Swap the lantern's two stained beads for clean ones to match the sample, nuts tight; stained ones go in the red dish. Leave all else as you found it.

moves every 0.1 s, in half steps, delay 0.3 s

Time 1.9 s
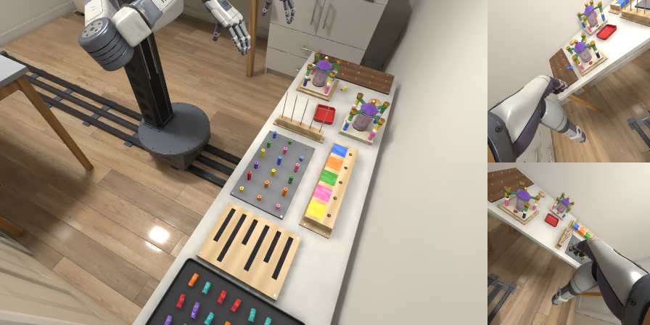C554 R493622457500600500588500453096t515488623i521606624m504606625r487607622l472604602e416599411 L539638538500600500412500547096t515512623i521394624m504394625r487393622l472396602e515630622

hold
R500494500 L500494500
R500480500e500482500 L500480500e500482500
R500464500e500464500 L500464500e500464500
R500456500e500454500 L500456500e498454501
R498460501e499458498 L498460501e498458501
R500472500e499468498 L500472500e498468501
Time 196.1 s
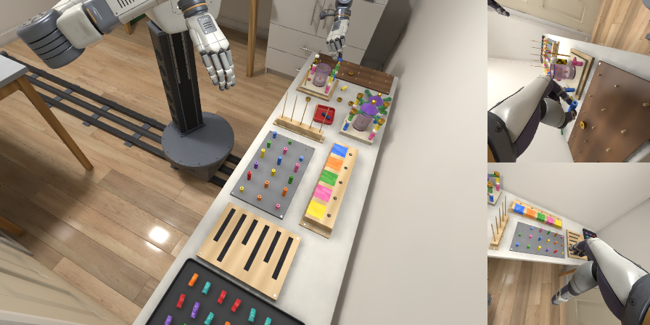C554 R485611404500600500560500420096t515488623i521606624m504606625r487607622l472604602e395587395 L606661509536584460575500566003t515467623i516441625m507456567r490459559l478459554e562591599

L467462465541568514500t501494498i501506498m500500497r500499498l500499498e556490383
L463470463543568510500t500493498i501507498r499499498e547486375
L462476461544568504500m500499498r499499498l500499498e536482373
L462478461544568498500e526480373
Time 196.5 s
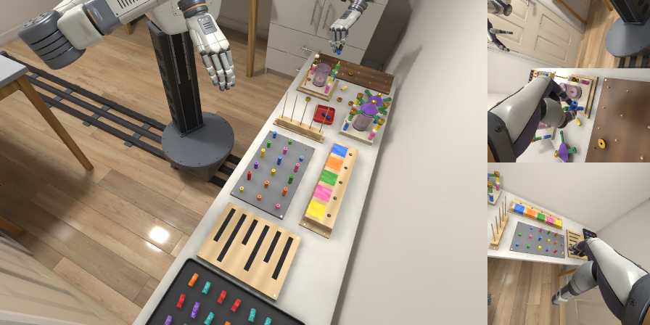C554 R485612404500600500560500420096t515488623i521606624m504606625r487607622l472604602e395588395 L600650503508596473596499528002t515466623i516442625m507456566r490458559l479459553e574589579

L459482461542568492500i501507498m500499499e514478382
L456486463541568488500t501493499r500500499e505476389
L457488465539568482500t501494499i501505498e496462394
L456490466538568478500t501497499i501502499e487450396
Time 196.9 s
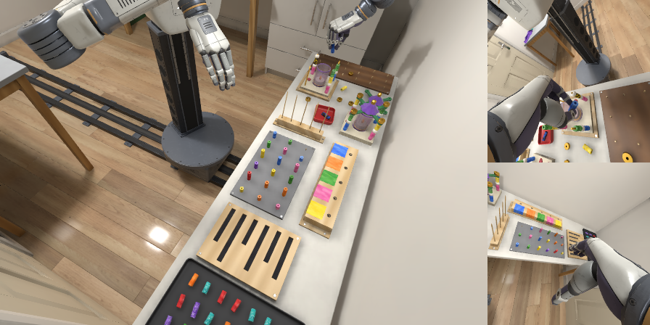C554 R485611404500600500560500420096t515488623i521606624m504606625r487607622l472604602e395588395 L592645497501600502598500479002t515466623i516442625m507455563r490457557l478458551e580585554

L455492469535566473500t501498500i500501500m500501502r500501502l500501502e482454405
L454496470529566469500m500501503r500501503e475454410
L455498472525566467500i500503499m500501503l501501502e469454415
L455498474523566464500t500497499i500505499m500500503r500500502l501501502e467462422
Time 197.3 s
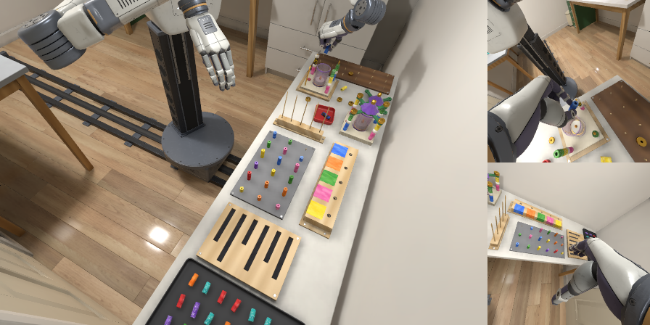C554 R485611404500600500560500420096t515488623i521606624m504606625r487607622l472604602e395588395 L583643489526593526572500431003t515466624i516441625m507455563r490458556l478458551e578577533

L455502474516564462500t500495499i501505499m500500501l501500501e467476429
L456506476510564461500t500496499i501504499e465478433
L462510481507556467500e458470434
L472516487503544472500t500496498i500505498r500500499e462480441
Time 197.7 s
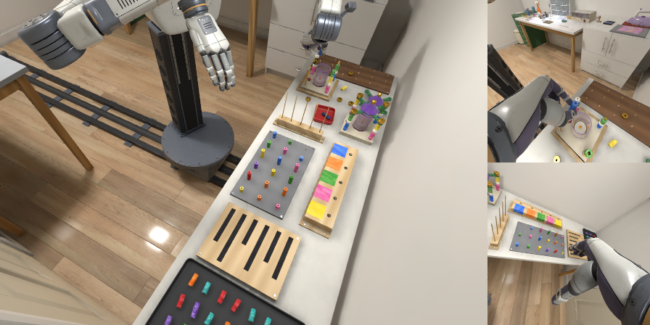C554 R485612404500600500560500420096t515488623i521606624m504606625r487607622l472604602e395588395 L575642484556580522537500407002t515466624i516442625m507456567r490458559l479460554e571569516

L481520492501528482500t501494498l500500499e475498458
L490522497501514492500t500497499i500502499
L497520500t501497499
L500512500r500500501l501500501
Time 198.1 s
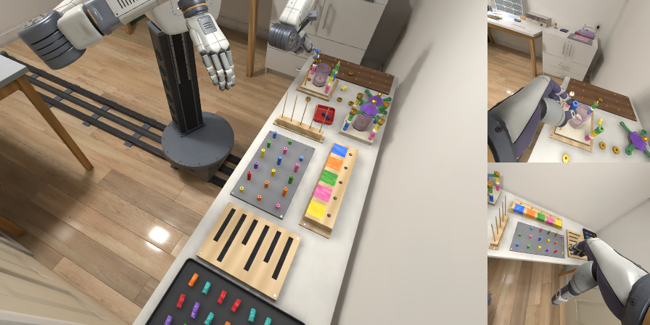C554 R485611404500600500560500420096t515488623i521606624m504606625r487607622l472604602e395588395 L569644479578563500500500400002t515466624i516442625m507456567r490458559l479459554e564566504

Lm499500501
L500500500
hold
hold
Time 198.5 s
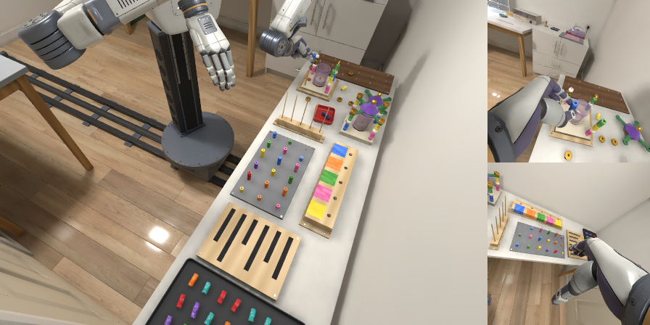C554 R485611404500600500560500420096t515488623i521606624m504606625r487607622l472604602e395588395 L569647479579562497496501400002t515466624i516441625m507456567r490458559l479459554e564567502

L497506500
L494512499
L494516499501498502500
L496516501
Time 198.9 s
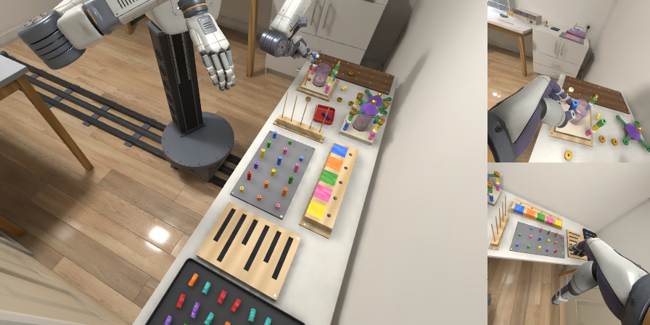C554 R485611404500600500560500420096t515488623i521606624m504606625r487607622l472604602e395588395 L568647479579562498496500400002t515465623i516441625m506456568r490458560l479459554e564568502

L498516501
L500512500
L500508500
hold
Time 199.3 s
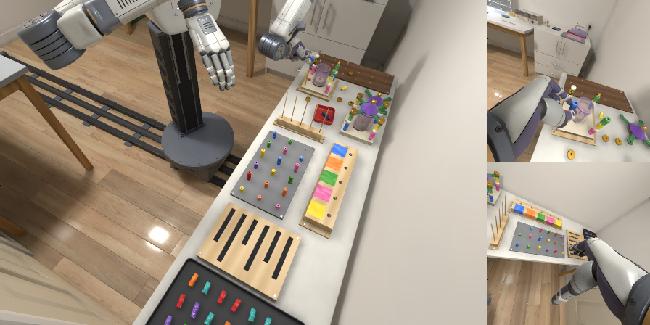C554 R485611404500600500560500420096t515488623i521606624m504606625r487607622l472604602e395588395 L568651479578562499497501400002t515465623i516441625m506456568r490458560l479459554e564570501

L500502500
hold
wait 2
L500510500
L500520500
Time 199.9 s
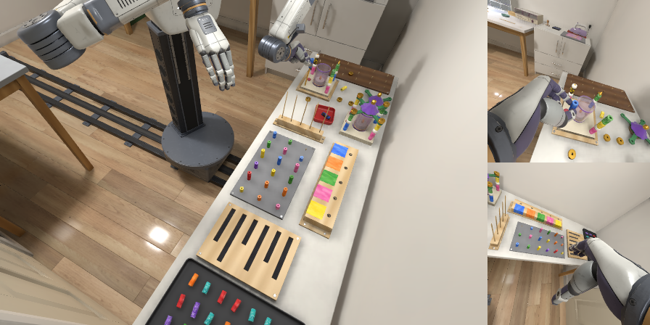C554 R485611404500600500560500420096t515488623i521606624m504606625r487607622l472604602e395588395 L568652479578562499497501400002t515465623i516441625m506456568r490458560l479459554e564571501

L500532500
L500540500
L500546500
L500546500
L500546500
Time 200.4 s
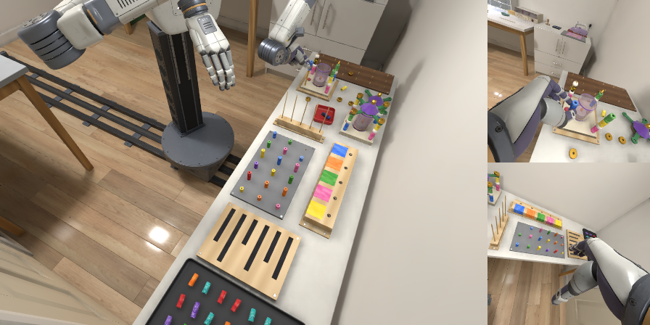C554 R485611404500600500560500420096t515488623i521606624m504606625r487607622l472604602e395588395 L568657479578562499497501400002t515466623i516441625m506456568r490458560l479459554e564576499

L500546500e496530488
L500542500e492526486
L500538500
L500528500
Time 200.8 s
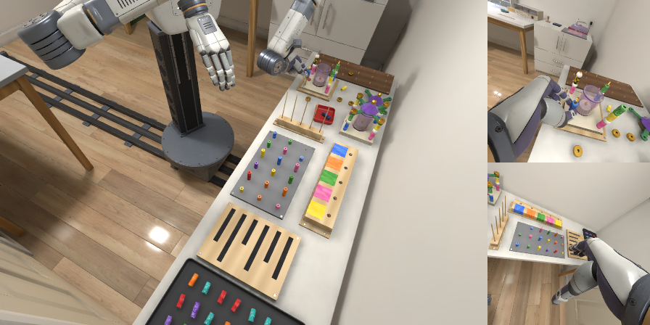C554 R485611404500600500560500420096t515488623i521606624m504606625r487607622l472604602e395587395 L568666479578562499497501400002t515466623i516441625m506456568r490458560l479459554e563583496

L500516500t499497500
L498508501
hold
L500502500
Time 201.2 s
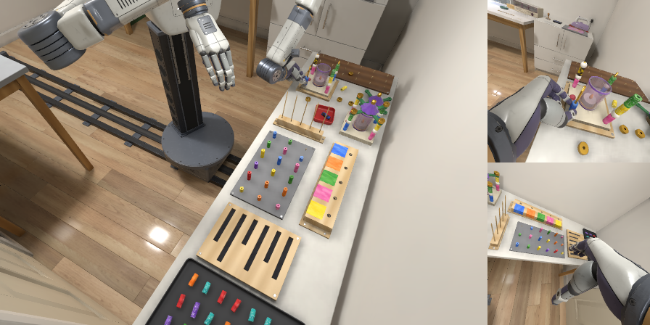C554 R485611404500600500560500420096t515488623i521606624m504606625r487607622l472604602e395588395 L568673479578562499497501400002t515466623i516441625m506456568r490458560l479459554e562587494

hold
Lt500496499i501503500
Lt500495498i501504499
Li501506499m500500499r500500499l500500499
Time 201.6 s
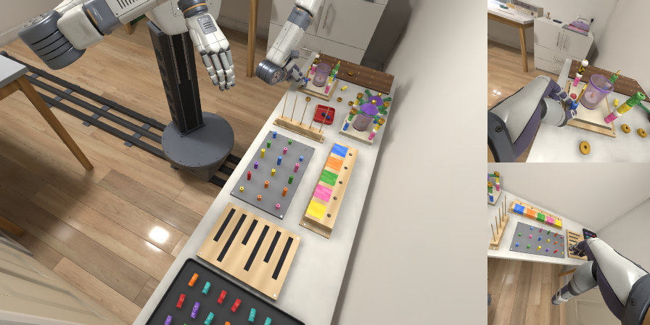C554 R485611404500600500560500420096t515488623i521606624m504606625r487607622l472604602e395588395 L567674479578562498497501400002t515465624i516441625m506456568r490458560l479459554e562587494

Lt500497499i500503499
Lt500500501i500499500m500500501r500500501l500500501
Lt500503501i500497500m500500501r500500501l500500501
Lt500504500i500495500
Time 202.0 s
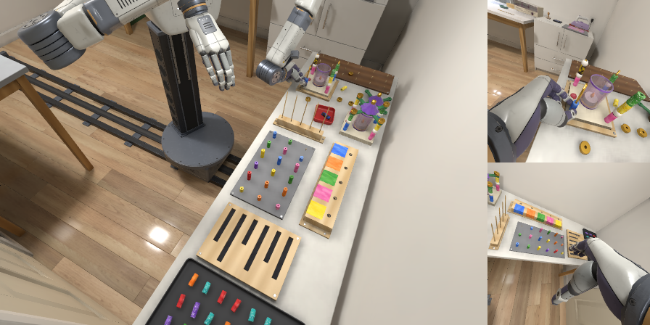C554 R485611404500600500560500420096t515488623i521606624m504606625r487607622l472604602e395588395 L567674479578562498497501400001t515465624i516442625m506456567r490458559l479459554e562587494

Lt500506500i499494500m500500501r500500501l500500501
Lm500501503r500500502l501501503
Li499497500m500501504l501502503
Lm500501504r500500502l501501503
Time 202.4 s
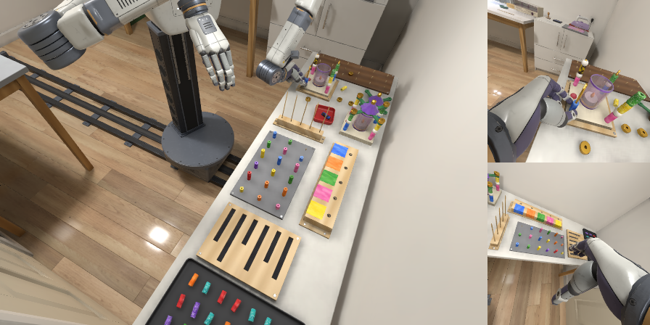C554 R485611404500600500560500420096t515488623i521606624m504606625r487607622l472604602e395588395 L568674479578562499497501400008t515469624i516437625m506456568r490458561l478459555e562587494

L500498500m500500502r500500502l500500502
L500494500m500500502l500500502
L500484500r500500502
L500474500r500501501
L501460502r500501501
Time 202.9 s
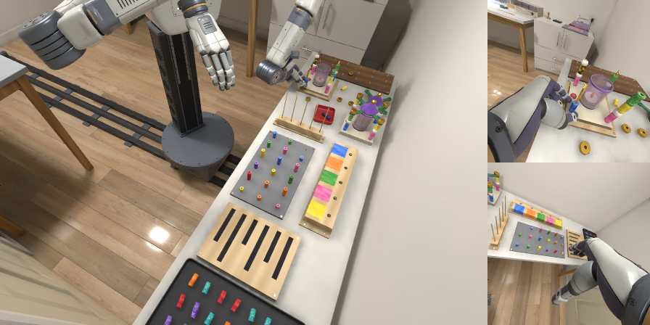C554 R485611404500600500560500420096t515488623i521606624m504606625r487607622l472604602e395588395 L568674479578562499497501400011t515472625i515434625m506457573r490458564l479461559e562587494

L501446502500498503500r500501501
L502430503499494506500
L505418506501490507500e513436536
L513410513500482513500e518436549
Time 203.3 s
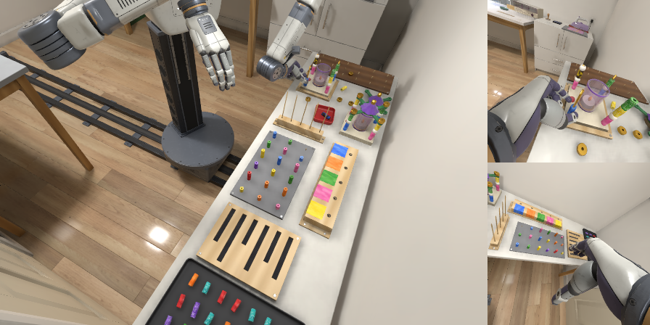C554 R485611404500600500560500420096t515488623i521606624m504606625r487607622l472604602e395588395 L568667479578563499497501400012t515472625i515434625m506457574r490459565l479461560e563581497

L518406519499470521500e525440567
L525410529495458529500e531452585
L533424535491448535500e532466597
L538448542487442538500
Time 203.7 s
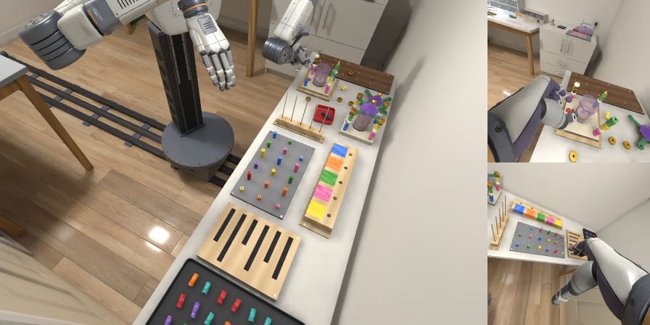C554 R485611404500600500560500420096t515488623i521606624m504606625r487607622l472604602e395588395 L569650481573569506507500400012t515472625i515434625m506457574r490460566l479461560e567568508

L539474543482440539500
L539504543478442537500
L536534543477446533500
L528554536481456525500e518538565
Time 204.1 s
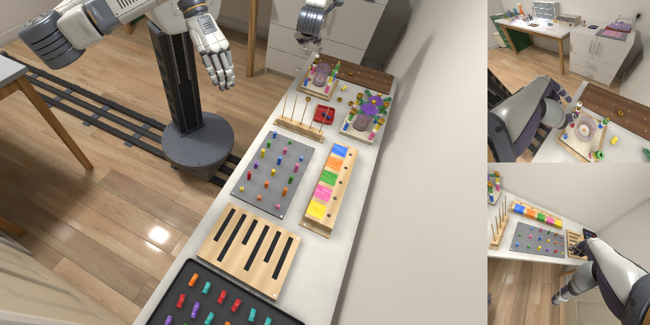C554 R485612404500600500560500420096t515488623i521606624m504606625r487607622l472604602e395588395 L574637490547586522544500410012t515472625i515434625m506457574r490460566l479461560e574565529

L520566525487470515500e511532540
L510562513491484507500
L504550505494492502500
L501538502
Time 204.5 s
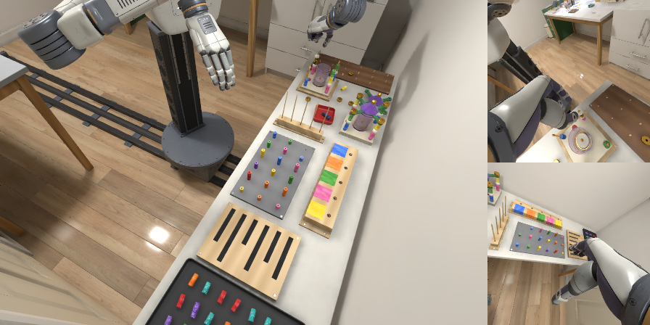C554 R485611404500600500560500420096t515488623i521606624m504606625r487607622l472604602e395588395 L580644498519596520573500431012t515472625i515434625m506457574r490460566l479461560e578572543

L500528500500500500500
L497518500
L499510498
hold
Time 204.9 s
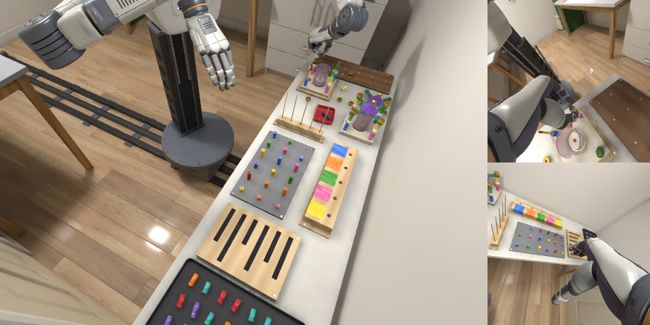C554 R485611404500600500560500420096t515488623i521606624m504606625r487607622l472604602e395588395 L581655499516597518577500436012t515472625i515434625m506457574r490460566l479461560e579577543

hold
hold
hold
Lt500495500i500504500
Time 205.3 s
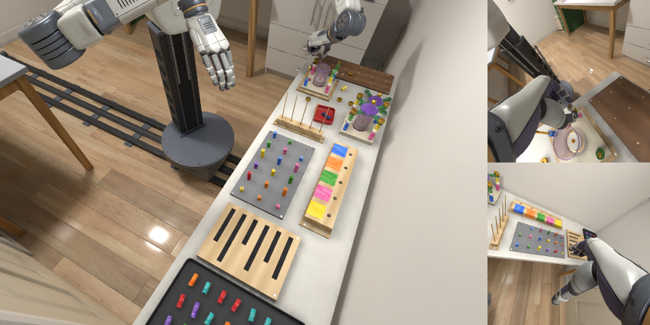C554 R485611404500600500560500420096t515488623i521606624m504606625r487607622l472604602e395588395 L581656499516597518576500435012t515472625i515434625m506457574r490460566l479461560e579577543

L499498498
Lt499495500i500504500
Lt499495500i500505500
hold
Lt500498499i500502499
L498496501t501494498i501505498m500500499r500500499l500500499
